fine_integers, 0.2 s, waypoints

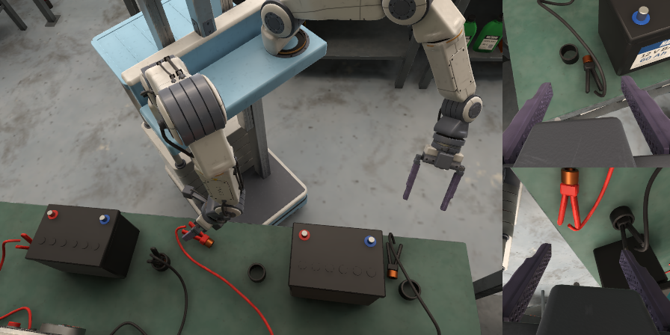R 482 -325 175, -39 -38 -84, 38 -90 23, 80. L 834 176 229, 36 -60 -72, -86 -51 0, 80. Camera 901 -328 1079, -45 23 -87, 61 79 -11
48160,-32530,17529,27028,4642,-6615,7980,83418,17609,22866,22711,-12938,9181,8000

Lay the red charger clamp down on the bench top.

done
